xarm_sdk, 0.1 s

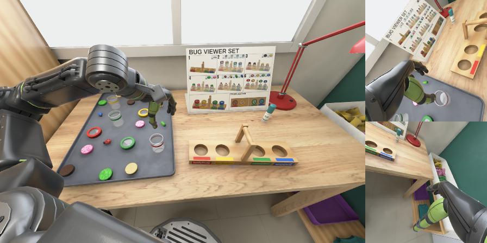R 194 -467 919, 0 0 -100, 99 -14 0, 96, tips 15 -12 123, 21 106 124, 4 106 125, -13 107 122, -28 104 102. L 374 196 892, 0 0 -100, -97 25 0, 64, tips 15 -8 124, 24 -86 126, 6 -87 125, -10 -40 66, -21 -39 60. Base. Head 20 45. Camera 96 27 1192, 67 24 -71, 34 -94 0
right.set_servo_cartesian([194.1, -466.9, 918.9, 179.9, -0.2, 81.8])
right.set_gripper_position(850)
right.move_thumb(15.0, -12.1, 123.0)
right.move_index(21.1, 105.7, 124.2)
right.move_middle(4.0, 106.4, 125.3)
right.move_ring(-12.5, 106.7, 121.6)
right.move_little(-28.1, 104.4, 102.2)
left.set_servo_cartesian([374.1, 196.4, 892.5, -179.7, 0.0, -104.4])
left.set_gripper_position(568)
left.move_thumb(15.3, -7.7, 124.4)
left.move_index(23.9, -86.4, 125.6)
left.move_middle(6.1, -87.4, 125.3)
left.move_ring(-10.2, -39.9, 65.8)
left.move_little(-21.4, -38.9, 59.9)
base.move(0.0, 0.0, 0.0)
head.move(19.9, 44.9)

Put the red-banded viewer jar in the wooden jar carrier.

right.set_servo_cartesian([194.1, -467.0, 918.8, 179.8, -0.1, 81.8])
right.move_thumb(14.9, -12.0, 123.1)
right.move_index(21.1, 105.6, 124.3)
right.move_ring(-12.6, 106.7, 121.6)
left.set_servo_cartesian([366.3, 205.8, 871.0, -179.4, -0.3, -116.3])
left.set_gripper_position(524)
left.move_thumb(15.3, -9.9, 124.4)
left.move_index(23.8, -85.5, 125.6)
left.move_middle(6.1, -85.3, 125.3)
left.move_ring(-9.5, -40.1, 65.6)
left.move_little(-21.2, -38.9, 58.9)
base.move(0.1, 0.0, 0.0)
